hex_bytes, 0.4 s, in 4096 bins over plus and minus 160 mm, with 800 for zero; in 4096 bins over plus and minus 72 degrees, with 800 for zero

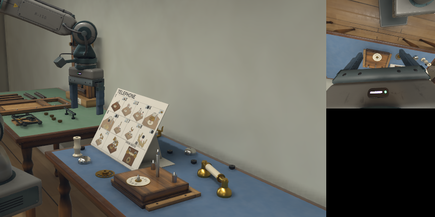R -227 274 1171, 0 100 0, -77 0 64, 108. Base. Camera 606, 0 23 97, 100 -2 0

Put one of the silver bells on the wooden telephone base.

614A859148018007BF4F2800800800
